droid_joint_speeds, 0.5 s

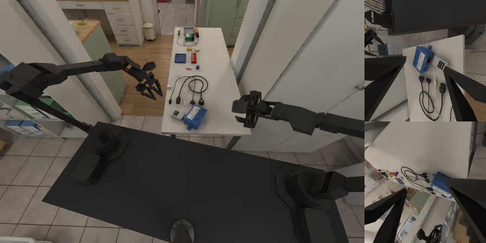R joints 59 -10 124 -35 29 -16, 317 -146 196, 56 41 -72, -78 -3 -63, 66. L joints 17 -10 123 50 72 -16, 297 245 209, -16 -71 -69, 18 66 -73, 66. Camera -138 16 694, 54 13 -83, 23 -97 0

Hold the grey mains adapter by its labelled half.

[0.02, -0.06, 0.16, -0.21, 0.10, 1.13, 0.00, 0.24, 0.29, -0.24, -0.38, -0.03, -0.74, 0.00]
